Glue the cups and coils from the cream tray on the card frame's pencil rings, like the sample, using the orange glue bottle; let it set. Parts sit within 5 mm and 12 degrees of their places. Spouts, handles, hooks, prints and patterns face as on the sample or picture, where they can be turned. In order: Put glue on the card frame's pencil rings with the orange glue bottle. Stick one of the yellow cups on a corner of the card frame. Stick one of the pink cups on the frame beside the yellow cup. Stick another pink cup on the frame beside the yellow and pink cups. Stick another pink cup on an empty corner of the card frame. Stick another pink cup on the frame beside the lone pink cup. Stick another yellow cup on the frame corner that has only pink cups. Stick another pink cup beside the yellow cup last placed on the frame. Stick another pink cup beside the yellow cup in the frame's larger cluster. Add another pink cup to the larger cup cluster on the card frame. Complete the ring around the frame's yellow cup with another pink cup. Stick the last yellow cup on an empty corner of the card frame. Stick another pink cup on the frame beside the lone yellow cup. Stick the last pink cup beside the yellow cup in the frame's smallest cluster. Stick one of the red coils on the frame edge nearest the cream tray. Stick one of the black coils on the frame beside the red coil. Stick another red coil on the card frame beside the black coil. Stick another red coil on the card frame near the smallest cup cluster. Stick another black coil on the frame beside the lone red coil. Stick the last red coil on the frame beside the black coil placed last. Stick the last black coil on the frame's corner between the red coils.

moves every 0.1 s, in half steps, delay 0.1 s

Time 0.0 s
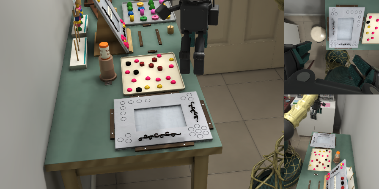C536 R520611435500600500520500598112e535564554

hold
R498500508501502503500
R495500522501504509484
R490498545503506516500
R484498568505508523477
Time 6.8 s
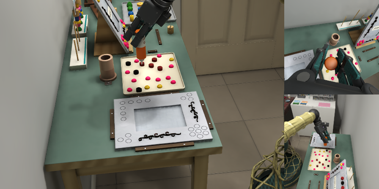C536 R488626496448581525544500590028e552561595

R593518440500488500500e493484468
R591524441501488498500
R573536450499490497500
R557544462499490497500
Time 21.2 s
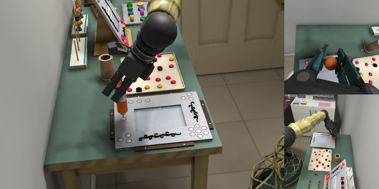C536 R468646457445582517530500596028e531570560

R501490504
R499482510
R498486525
R499498535e506506533
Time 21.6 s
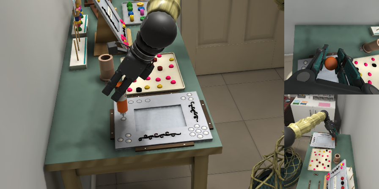C536 R468644459445582517530500595028e533569563

R498510527
R498516512
R500510500
hold
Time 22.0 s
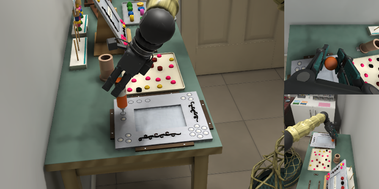C536 R468646464445582517530500595028e533571566

R500490506
R500482513
R498486525
R497498535
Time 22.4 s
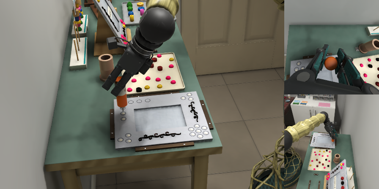C536 R468644466445582517530500595028e534570569

R498510527
R501514511
R499510502
R499502502
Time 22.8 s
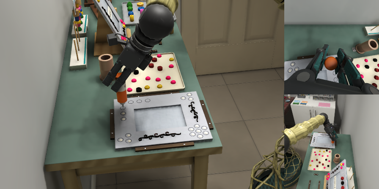C536 R467646470445582517530500595028e534571572

R500490506
R501482511
R498486525
R497498535
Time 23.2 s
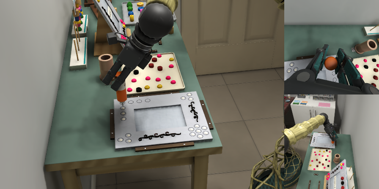C536 R467644472445582517530500595028e536570575

R498502527
hold
hold
hold
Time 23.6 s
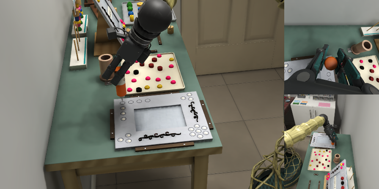C536 R467644476445582517530500595028e537570577

R500508500
R501514503
R501512503
R502502501
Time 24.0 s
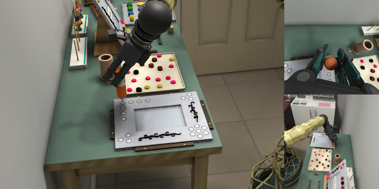C536 R467646477445582517530500595028e537571578

R504490499
R511482499
R527486502e508494509
R537498504
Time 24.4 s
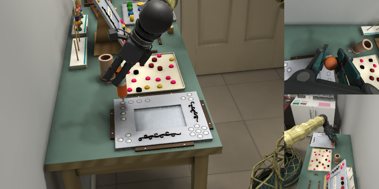C536 R468644477445582517530500595028e538569579

R527510502
R511514499
R503512499
R502504501
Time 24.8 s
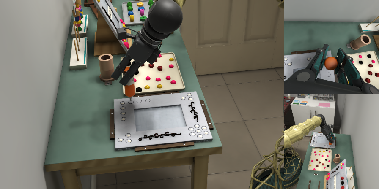C536 R473646477445582517530500595028e538570579

R506490502
R513482500
R525486500
R535498503
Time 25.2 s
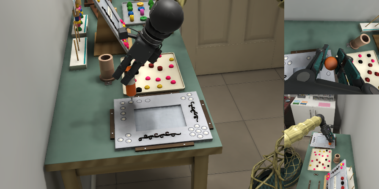C536 R475644477445582517530500595028e539568580

R527508502
R513514500
R503512499
R502502501
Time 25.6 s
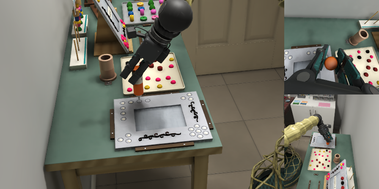C536 R480646478445582517530500595028e540568581

R506490500
R513482500
R525488502
R535498503e506496508
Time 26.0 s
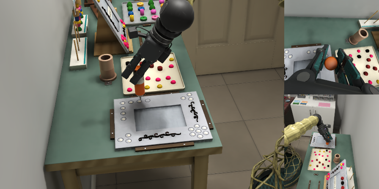C536 R482644478445582517530500595028e541566581

R527510502e500504506
R513514500
R503512499
R500500500
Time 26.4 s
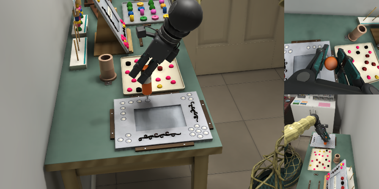C536 R486646478445582517530500595028e541567582

R500486500
R500472500
R497454503500502500500
R489440513500506500500
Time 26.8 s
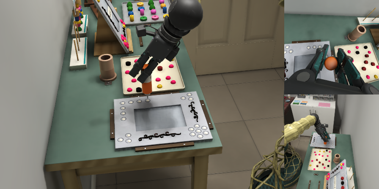C536 R486642478445582517530500595028e543564583

R472434533500508500500
R457440553500510500500e523494533
R444454568500512500500e517506539
R437470576500512500500
